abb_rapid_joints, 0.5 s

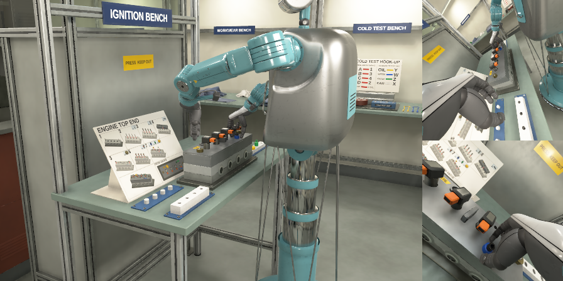R joints 55 34 -95 129 13 -93 96, 337 -87 153, 0 2 -100, 100 0 0, 21, tips 15 22 124, 15 70 126, 7 45 68. L joints 79 108 -95 122 118 -51 -62, 270 397 265, 0 0 -100, -50 87 0, 32, tips 16 -23 124, 24 -70 125, 6 -70 125. Torso joints 450. Base. Camera -383 1492 572, 46 -85 -25, -88 -47 0
T_ROB_R: MoveAbsJ [54.8,33.9,-95.1,129.1,12.8,-93.3,96.1], vmax, fine, tool0;
T_ROB_R: g_MoveTo 21.0;
T_ROB_R: Set_thumb [15.5,21.7,124.2];
T_ROB_R: Set_index [15.5,70.5,125.7];
T_ROB_R: Set_middle [6.7,45.0,67.6];
T_ROB_L: MoveAbsJ [79.5,108.5,-95.2,122.5,118.0,-50.6,-62.1], vmax, fine, tool0;
T_ROB_L: g_MoveTo 31.8;
T_ROB_L: Set_thumb [15.5,-23.4,124.0];
T_ROB_L: Set_index [23.9,-70.3,124.9];
T_ROB_L: Set_middle [6.3,-70.1,125.2];
Set_torso [450.1];
Set_base [0.0,0.0,0.0];

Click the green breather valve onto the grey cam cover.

T_ROB_R: MoveAbsJ [56.4,33.9,-93.8,131.5,15.3,-95.7,95.8], vmax, fine, tool0;
T_ROB_R: g_MoveTo 19.6;
T_ROB_R: Set_thumb [15.5,22.2,124.2];
T_ROB_R: Set_index [15.4,70.2,125.8];
T_ROB_R: Set_middle [5.7,43.4,73.9];
T_ROB_L: MoveAbsJ [79.4,108.4,-95.2,122.4,118.0,-50.6,-62.1], vmax, fine, tool0;
T_ROB_L: g_MoveTo 32.1;
T_ROB_L: Set_thumb [15.7,-23.5,124.0];
T_ROB_L: Set_middle [6.5,-70.6,124.8];
